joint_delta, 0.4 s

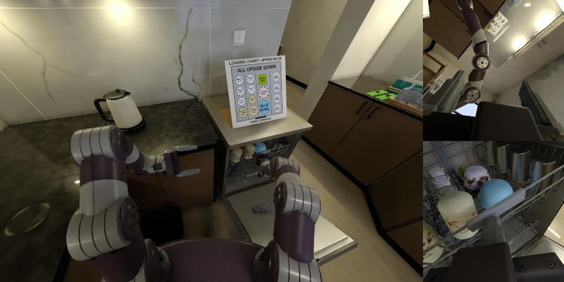R joints 17 63 37 52 -11 -35 6, 689 -358 648, 88 -16 -45, -18 -98 0, 0. L joints 17 21 27 110 -99 -95 144, 405 67 954, 12 -99 3, 53 9 84, 94. Torso joints 535. Base. Head 0 43. Camera 25 0 1416, 73 0 -68, 0 -100 0

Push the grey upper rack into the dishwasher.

R491534472467498523507500 L500501500499500500500500 B500500500
